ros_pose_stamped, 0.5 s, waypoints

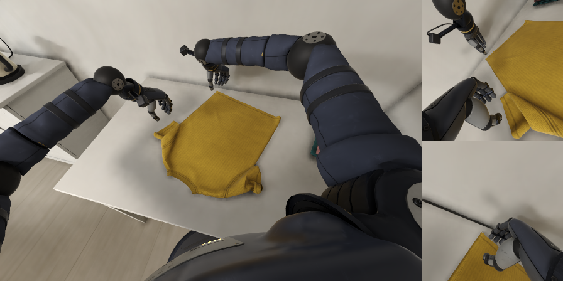R 704 -279 86, 1 1 -100, 63 -77 0, 33, tips 16 23 124, 21 71 126, 4 71 125, -12 71 121, -28 73 109. L 602 -15 87, 0 0 -100, -47 88 0, 35, tips 14 -22 125, 21 -72 125, 4 -72 125, -12 -72 122, -27 -74 109. Base. Head -22 54. Camera 118 -27 534, 54 -22 -81, -37 -93 0
right_pose: {position: {x: 0.7044, y: -0.2792, z: 0.0863}, orientation: {x: -0.942, y: -0.337, z: -0.004, w: 0.002}}
right_gripper: {position: 0.0334}
right_thumb: {thumb_x: 0.0155, thumb_y: 0.0226, thumb_z: 0.1244}
right_index: {index_x: 0.0210, index_y: 0.0709, index_z: 0.1258}
right_middle: {middle_x: 0.0039, middle_y: 0.0710, middle_z: 0.1254}
right_ring: {ring_x: -0.0122, ring_y: 0.0715, ring_z: 0.1214}
right_little: {little_x: -0.0276, little_y: 0.0731, little_z: 0.1091}
left_pose: {position: {x: 0.6018, y: -0.0150, z: 0.0872}, orientation: {x: 0.243, y: -0.970, z: -0.002, w: 0.000}}
left_gripper: {position: 0.0351}
left_thumb: {thumb_x: 0.0145, thumb_y: -0.0219, thumb_z: 0.1246}
left_index: {index_x: 0.0209, index_y: -0.0721, index_z: 0.1253}
left_middle: {middle_x: 0.0041, middle_y: -0.0718, middle_z: 0.1253}
left_ring: {ring_x: -0.0121, ring_y: -0.0721, ring_z: 0.1218}
left_little: {little_x: -0.0274, little_y: -0.0742, little_z: 0.1094}
base: {forward: 0.0000, left: 0.0000, turn_left: 0.000}
head: {pan: -0.381, tilt: 0.950}

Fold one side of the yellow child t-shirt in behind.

right_pose: {position: {x: 0.7266, y: -0.2978, z: 0.0490}, orientation: {x: -0.957, y: -0.292, z: 0.000, w: -0.001}}
right_gripper: {position: 0.0332}
right_thumb: {thumb_x: 0.0154, thumb_y: 0.0227, thumb_z: 0.1244}
right_middle: {middle_x: 0.0039, middle_y: 0.0715, middle_z: 0.1253}
right_little: {little_x: -0.0276, little_y: 0.0732, little_z: 0.1091}
left_pose: {position: {x: 0.5978, y: -0.0245, z: 0.0489}, orientation: {x: 0.207, y: -0.978, z: -0.002, w: 0.000}}
left_gripper: {position: 0.0347}
left_thumb: {thumb_x: 0.0146, thumb_y: -0.0218, thumb_z: 0.1246}
left_index: {index_x: 0.0209, index_y: -0.0719, index_z: 0.1253}
left_little: {little_x: -0.0274, little_y: -0.0743, little_z: 0.1094}
head: {pan: -0.378, tilt: 0.950}
